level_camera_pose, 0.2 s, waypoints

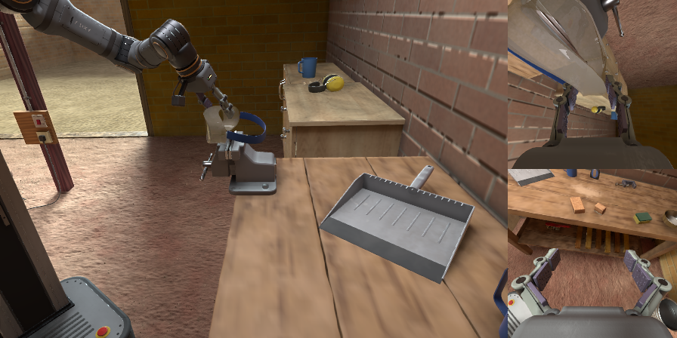R -400 196 116, 84 54 -5, 2 -13 -99, 106. L -100 241 819, 37 84 40, -84 11 53, 46. Camera 435, -2 46 89, 100 4 0
R400549279584554495502487401106 L475560455537584540416511553046

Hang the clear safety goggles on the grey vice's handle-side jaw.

L476562454537584540416512553040
